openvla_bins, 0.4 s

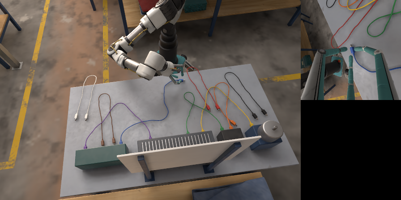R 180 -139 1192, 55 20 81, -66 70 28, 28, tips 0 -20 200, 18 10 199, -18 10 199. Base. Camera 1039, -6 -49 -87

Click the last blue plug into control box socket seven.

124 133 136 154 169 153 41 128 128 128 128 128 128 128 128 128 128 128 128
